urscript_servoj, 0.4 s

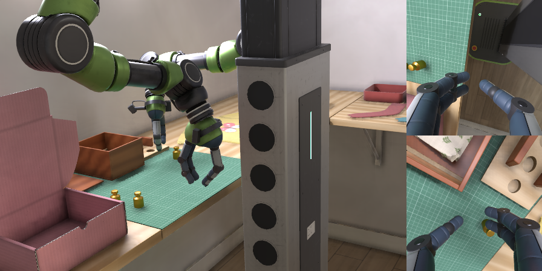R joints -10 -7 91 32 -99 66, 372 -120 67, 5 -7 -100, 58 -81 9, 34, tips 0 -26 146, 12 25 147, -12 25 146. L joints -95 -45 120 31 -73 90, 43 136 98, 17 1 -99, -98 -7 -17, 16, tips 0 17 146, 12 -16 147, -12 -16 147. Torso joints 785. Base. Camera -636 1081 551, 55 -78 -29, -83 -56 -6
servoj([-0.1813, -0.1280, 1.5928, 0.5532, -1.7275, 1.1442]) # right
rq_move(187) # right
set_thumb([0.000, -0.026, 0.146]) # right
set_index([0.012, 0.025, 0.147]) # right
set_middle([-0.012, 0.025, 0.146]) # right
servoj([-1.6567, -0.7842, 2.0963, 0.5442, -1.2672, 1.5772]) # left
rq_move(224) # left
set_thumb([0.000, 0.017, 0.146]) # left
set_index([0.012, -0.016, 0.147]) # left
set_middle([-0.012, -0.016, 0.147]) # left
set_torso([0.785])
set_base([0.000, 0.000, 0.0000])

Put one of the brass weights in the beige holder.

servoj([-0.1522, -0.1510, 1.6243, 0.5517, -1.7390, 1.1429]) # right
rq_move(176) # right
set_thumb([0.000, -0.029, 0.146]) # right
set_index([0.012, 0.028, 0.147]) # right
set_middle([-0.012, 0.028, 0.146]) # right
servoj([-1.6573, -0.7839, 2.0961, 0.5442, -1.2675, 1.5780]) # left
rq_move(223) # left
